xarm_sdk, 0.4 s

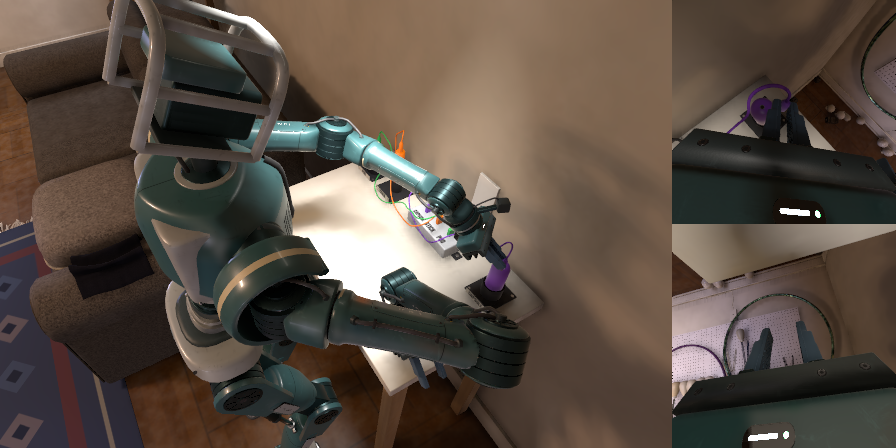R 303 -340 72, 1 -70 -72, 100 1 1, 34. L 555 -224 172, 44 -54 -71, -79 -62 -2, 10. Base. Camera -36 -588 995, 30 59 -75, 88 -47 -2
right.set_servo_cartesian([303.4, -339.8, 71.7, 179.4, 44.1, 89.9])
right.set_gripper_position(261)
left.set_servo_cartesian([555.1, -223.7, 172.4, -178.5, -44.5, -52.9])
left.set_gripper_position(76)
base.move(0.0, 0.0, 0.0)

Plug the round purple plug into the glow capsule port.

right.set_servo_cartesian([303.5, -339.7, 71.7, 179.4, 44.1, 89.9])
left.set_servo_cartesian([576.8, -205.4, 166.4, -178.5, -44.5, -52.9])
left.set_gripper_position(0)
base.move(-0.1, 0.0, 0.0)
